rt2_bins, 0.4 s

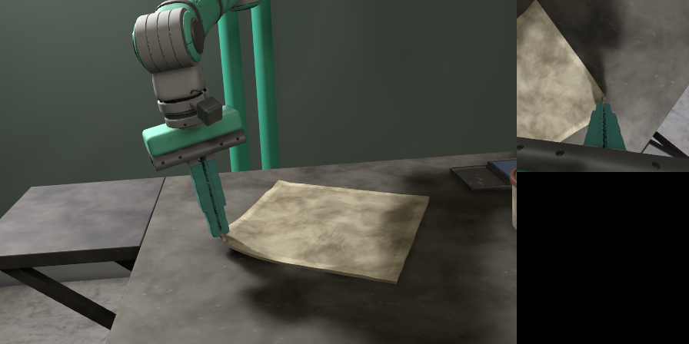R 182 -711 40, 6 13 -99, -44 -89 -14, 3. Camera 734 -1176 389, -66 66 -35, 73 68 -7

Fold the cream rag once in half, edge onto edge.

0 126 124 116 128 128 129 228
